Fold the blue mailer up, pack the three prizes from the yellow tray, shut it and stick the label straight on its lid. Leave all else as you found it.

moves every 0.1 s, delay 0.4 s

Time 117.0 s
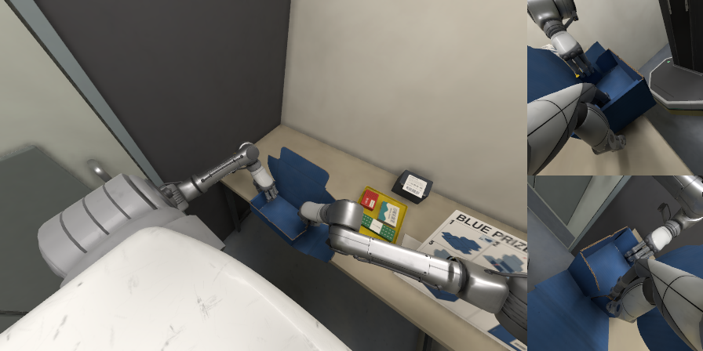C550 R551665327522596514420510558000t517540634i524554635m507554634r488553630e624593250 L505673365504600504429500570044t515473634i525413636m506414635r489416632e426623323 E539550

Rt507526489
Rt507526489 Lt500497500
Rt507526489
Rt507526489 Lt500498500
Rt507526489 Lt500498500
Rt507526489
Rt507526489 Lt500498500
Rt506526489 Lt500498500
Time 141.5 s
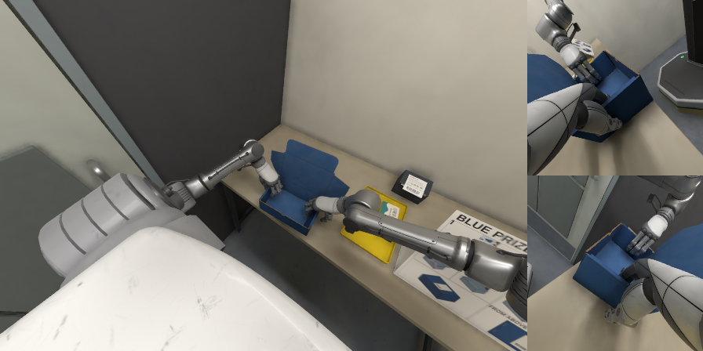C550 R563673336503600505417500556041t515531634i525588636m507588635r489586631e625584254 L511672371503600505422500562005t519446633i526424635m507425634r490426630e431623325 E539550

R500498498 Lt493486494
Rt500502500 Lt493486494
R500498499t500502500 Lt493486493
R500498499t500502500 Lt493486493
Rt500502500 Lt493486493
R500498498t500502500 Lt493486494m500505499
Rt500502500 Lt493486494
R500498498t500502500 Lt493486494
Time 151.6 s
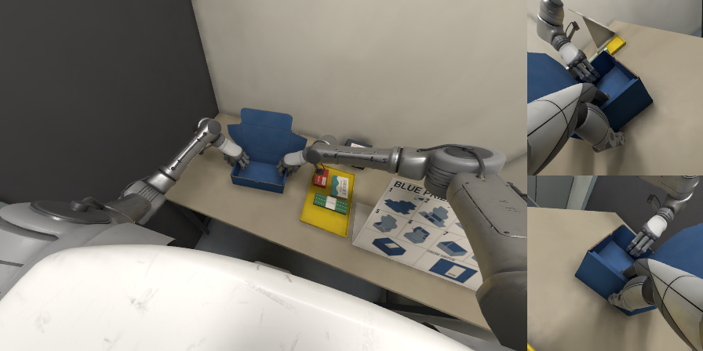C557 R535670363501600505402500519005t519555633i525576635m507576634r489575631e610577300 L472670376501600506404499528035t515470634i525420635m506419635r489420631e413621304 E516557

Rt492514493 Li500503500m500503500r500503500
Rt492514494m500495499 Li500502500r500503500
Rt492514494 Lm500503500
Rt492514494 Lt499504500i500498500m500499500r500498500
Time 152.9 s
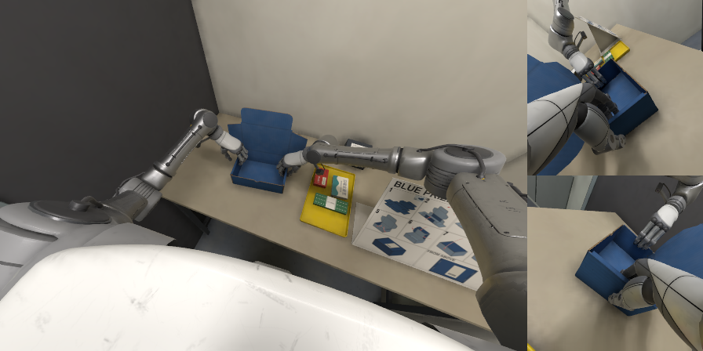C557 R535670363501600505402500519005t519555633i525576635m507576634r490575630e610577300 L472656376501600507404499528035t514474634i525422636m506423635r489423631e409617306 E516557

Rt492515493 L520495471503473495500e511530457
Rt492515493 L521495469503472495500e517530453
Rt492515493 L522494469503472495500e523529452
Rt492514493 L523495470503471495500e532528451
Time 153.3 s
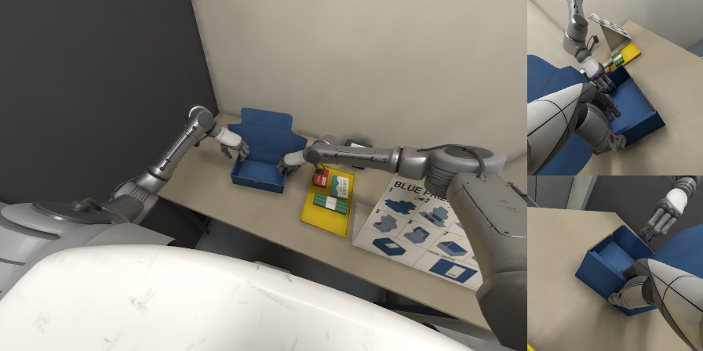C557 R535670363501600505402500519005t519555633i525576635m507576634r490575630e610577300 L476650371502600509400501509035t514475634i525424635m506423635r489423631e408623297 E516557

Rt492515493 L525496470503471496500e540527451
Rt492515493 L529496470503472496500e550524451
Rt492515493 L535497470502472496500e548518456
Rt492515493 L543499473502474496500e538510469
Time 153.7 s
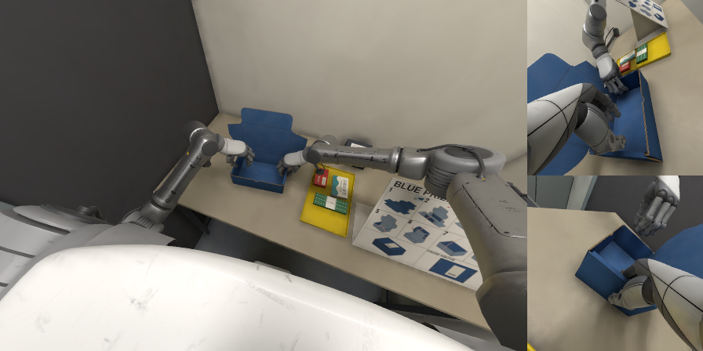C557 R535670363501600505402500519005t519555633i525576635m507576634r490575630e610577301 L484648359505599514405509469035t514475634i525424635m506423635r489423631e417635277 E516557

Rt492515493 L550502476501476496500e531506483
Rt492515493 L552504480500479496500e527504497
Rt492515493 L551504483500482496500e523502508
Rt492515493i500493499r500499500 L543504487500487497500e516500514
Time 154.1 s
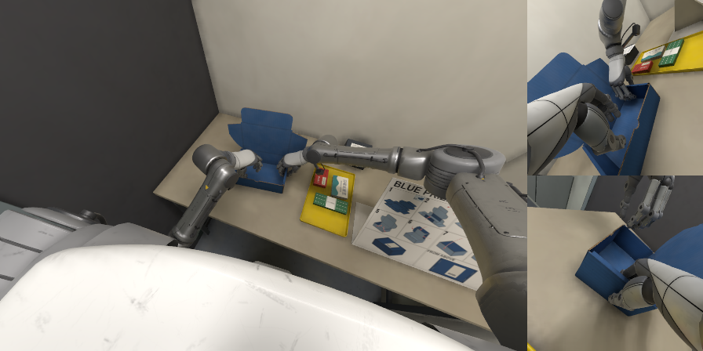C557 R535670363501600505402500520005t519555633i525576635m507576634r490575630e610577301 L496646348505598519426516435035t514475634i525424635m506423635r489423631e434643259 E516557

Rt492515493 L532504491500491498500e512499515
Rt492515493 L521508496500495499500e503498516
Rt492514493r500498500 L514512500500497499500e495498518
Rt492514493 L507511502e493498515
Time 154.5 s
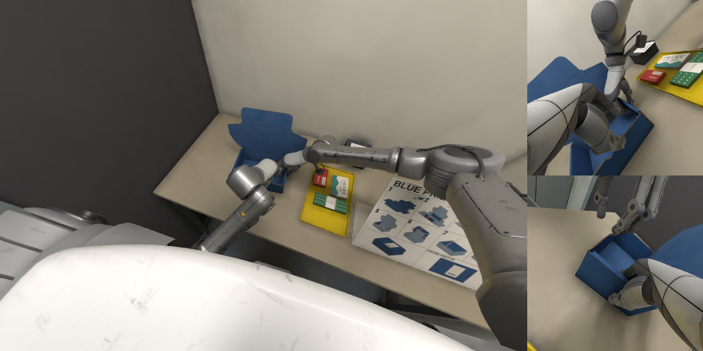C557 R535670363501600505402500520005t519555633i525576635m507576634r490575630e610577301 L517648340504598520448519417035t514475634i525424635m506423635r489423631e444644260 E516557

Rt492514493 Le496499509
Rt492515494
Rt493515494
Rt493515494
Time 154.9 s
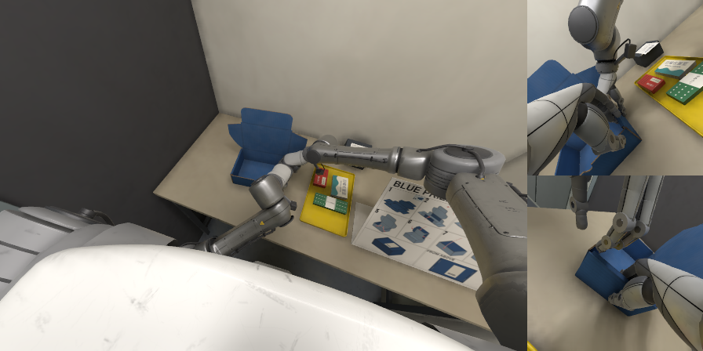C557 R535670363501600505402500520005t519555633i526576635m507576634r490576631e610577301 L525652339504598521455520413035t514475634i525424635m506423635r489423631e444643265 E516557

Rt492515493m500495498r500498499
Rt492515493
Rt492515493
Rt492514493
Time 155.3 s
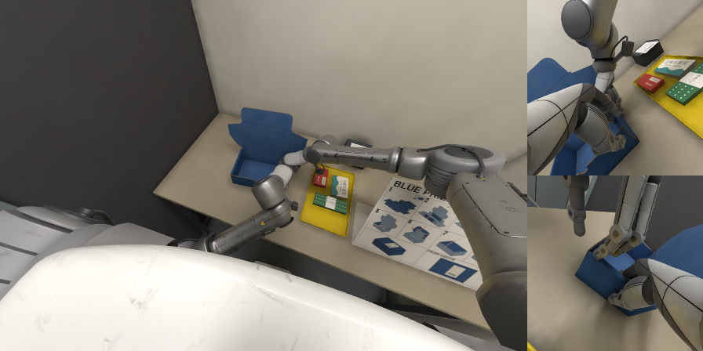C557 R535670363501600505402500520005t519555633i526576636m507576634r490575631e610577301 L526653339504598520455520413035t514475634i525424635m506423635r489423631e443643266 E516557

Rt492514493 L499499499
Rt492514493
Rt492514493
Rt492514493
Rt493515493
Rt493515494 L499501499500501500500
Rt493514494 L498505499500502500500e490498506
Rt493515493 L497509498500503500500e485497508
Rt493515493 L497510499
Rt493515493 L497510499
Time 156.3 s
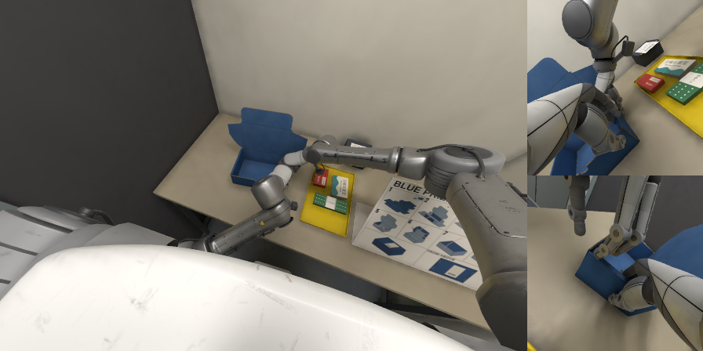C557 R535670363501600505402500520005t519555633i526576635m507576634r490575630e610577301 L525653339504598520455520413035t514475634i525424635m506423635r489423631e443643266 E516557

Rt493515493 L498511499m500500501
Rt492514493 L497513499
Rt492514493 L497516499
Rt492514494 L497518500m500501503
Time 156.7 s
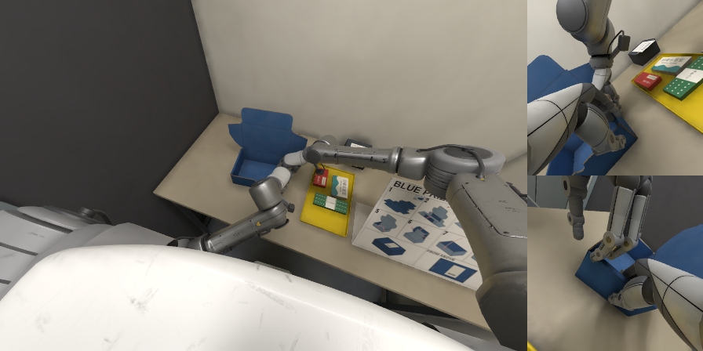C557 R535670363501600505402500520005t519555633i526576636m507576634r490575630e610577301 L525656339505598521452521415035t514475634i525424635m506423634r489423631e438643267 E516557

Rt492514494 L497517499m500502504
Rt493514494 Lm500501505
Rt492514494 Lm500501506
Rt492514494
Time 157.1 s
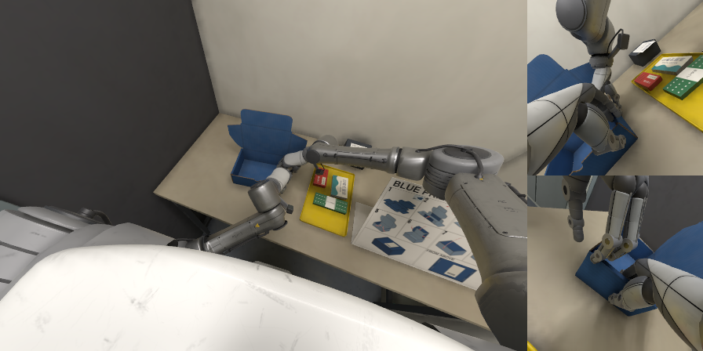C557 R535671364501600506402500520005t519555633i526576636m507576634r490576630e609577302 L525657340506597523452523415035t514475634i525424635m507423632r489423631e437643267 E516557

Rt492514494 L498514499m500501507
Rt492514493 L498507499m500502506
Rt492514493 L499500498m500501507
Rt492514493 L499494498
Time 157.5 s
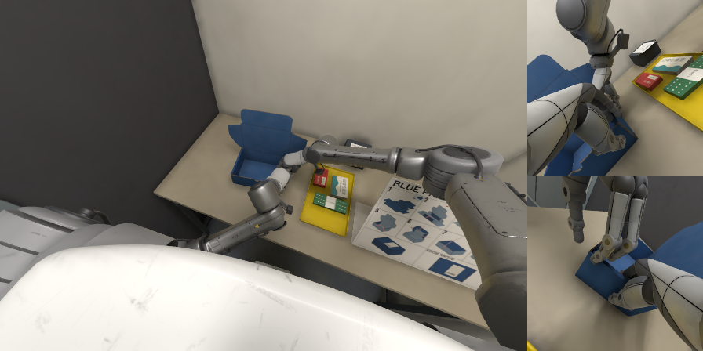C557 R535670364501600506402500520005t519555633i526577636m507576634r490576630e609577302 L525657341507597524452524415035t514475634i525424635m507423632r489423631e437643267 E516557

Rt493514494 L498488497
Rt493514494 L493482497498501501500m500499501
Rt493514494 L488479497499502501500m500498498e492497510
Rt493514494m499494498 L481484500500505501500m500498497e481495512
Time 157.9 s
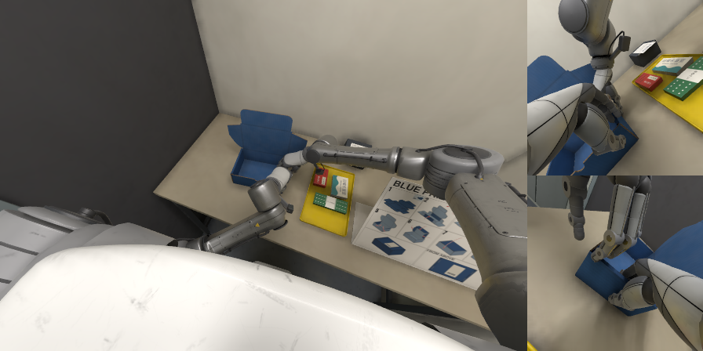C557 R535670364501600505402500520005t519555633i526576636m507576634r490575630e610577301 L524655340506597522452522415034t514475634i525424635m507425638r489423631e438643267 E516557

Rt493514494 L473491505500508502500m500500496e469492513
Rt493514494 L461495511501512503500e452487516
Rt493514493m500494498 L452496516501515503500e437478521
Rt492514493 L447497521500519504500e426466527
